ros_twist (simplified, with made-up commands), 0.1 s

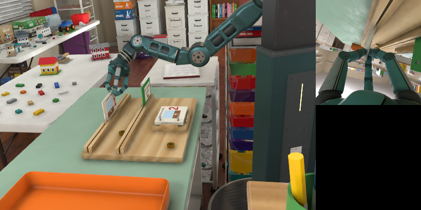R 168 604 883, -71 33 -63, -51 -85 14, 4, tips 0 -13 153, 7 4 152, -8 4 153. Base. Camera -1093 686 1340, 90 -18 -39, -23 -97 -8

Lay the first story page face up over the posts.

twist: {linear: {x: -0.032, y: 0.023, z: 0.044}, angular: {x: 0.19, y: 0.46, z: 0.01}}
gripper: {position: 0.000}
thumb: {thumb_x: 0.000, thumb_y: 0.000, thumb_z: 0.000}
index: {index_x: 0.000, index_y: 0.000, index_z: 0.000}
middle: {middle_x: 0.000, middle_y: 0.000, middle_z: 0.000}
cmd_vel: {linear: {x: 0.000, y: 0.000}, angular: {z: 0.00}}
